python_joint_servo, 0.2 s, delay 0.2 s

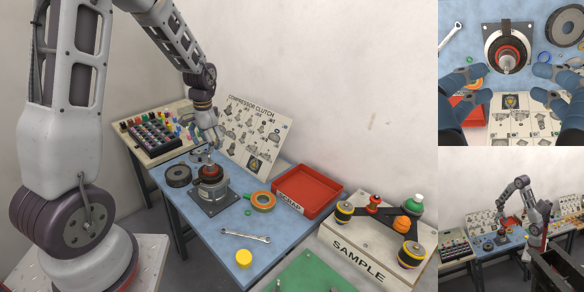R joints 26 22 120 1 38 -68, 659 -197 245, 1 1 -100, 76 65 1, 53, tips 18 -36 138, 18 33 135, -18 34 135, -18 -33 135. Torso joints 479. Base. Camera -16 -313 709, 82 9 -56, 7 -100 -6
arm.servo_j([0.453, 0.378, 2.098, 0.020, 0.666, -1.182])
arm.gripper.move(0.053)
arm.move_thumb(0.018, -0.036, 0.138)
arm.move_index(0.018, 0.033, 0.135)
arm.move_middle(-0.018, 0.034, 0.135)
arm.move_ring(-0.018, -0.033, 0.135)
torso.move(0.479)
base.move(0.000, 0.000, 0.000)

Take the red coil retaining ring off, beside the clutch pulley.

arm.servo_j([0.467, 0.478, 2.129, 0.015, 0.535, -1.193])
arm.gripper.move(0.055)
arm.move_thumb(0.018, -0.036, 0.135)
arm.move_index(0.018, 0.036, 0.136)
arm.move_middle(-0.018, 0.036, 0.136)
arm.move_ring(-0.018, -0.036, 0.136)
